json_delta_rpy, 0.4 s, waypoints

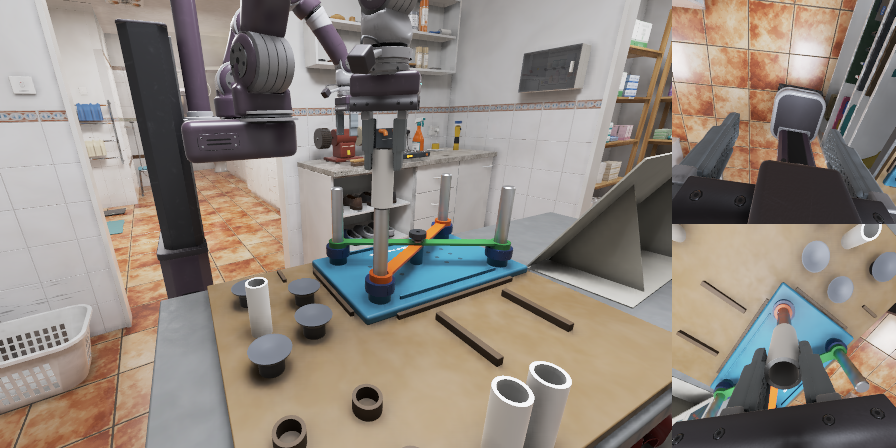R 166 -473 1125, 0 1 -100, -73 68 0, 33. L 438 179 1137, 0 0 -100, 0 -100 0, 94. Base. Camera -108 -884 1192, 40 86 -32, 90 -43 -2

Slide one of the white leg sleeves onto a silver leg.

{"right": {"position": {"x": -0.3, "y": -0.4, "z": -60.3}, "rotation": {"roll": -0.3, "pitch": 0.1, "yaw": 0.0}, "grip": 0.24}, "left": {"position": {"x": 0.3, "y": 0.5, "z": -0.2}}}
